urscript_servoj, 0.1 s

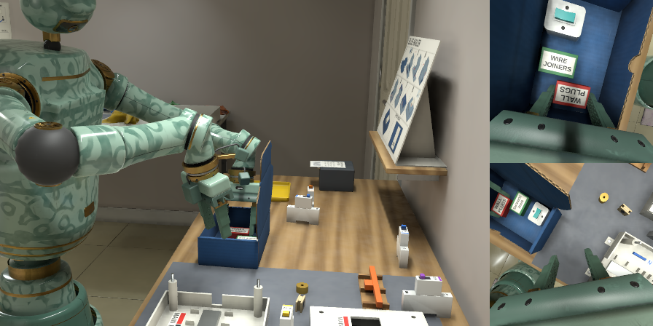R joints 92 51 -87 112 105 -89 45, 506 -193 131, 19 18 -97, 67 -74 -1, 50. L joints 68 26 -70 88 101 -98 -7, 514 72 22, -3 -26 -97, -100 4 2, 59. Torso joints 271. Base. Camera 679 -1213 533, -11 96 -25, 99 12 1
servoj([1.6117, 0.8973, -1.5184, 1.9596, 1.8404, -1.5465, 0.7939]) # right
rq_move(139) # right
servoj([1.1918, 0.4452, -1.2251, 1.5294, 1.7563, -1.7071, -0.1181]) # left
rq_move(119) # left
set_torso([0.271])
set_base([0.000, 0.000, 0.0000])

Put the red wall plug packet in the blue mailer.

servoj([1.1926, 0.4453, -1.2248, 1.5287, 1.7574, -1.7079, -0.1185]) # left
rq_move(124) # left
set_base([0.000, 0.000, -0.0005])
